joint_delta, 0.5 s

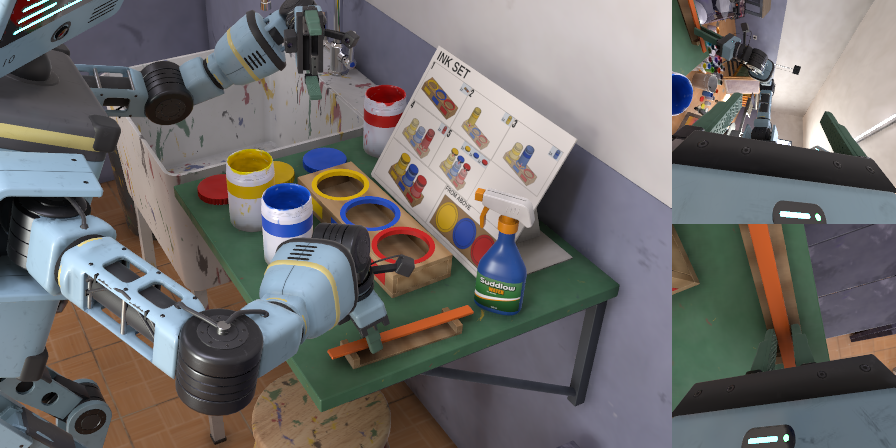R joints 97 73 -82 113 -108 72 45, 488 -389 880, 26 0 -97, -5 -100 -1, 22. L joints 94 1 -20 57 113 -90 -148, 572 -33 1194, -34 -94 0, 1 -1 100, 110. Torso joints 420. Base. Camera -45 -1295 1854, 38 72 -58, 89 -46 0

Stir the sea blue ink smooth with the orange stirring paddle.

R507503508505509509504478 L500500500501500500500500
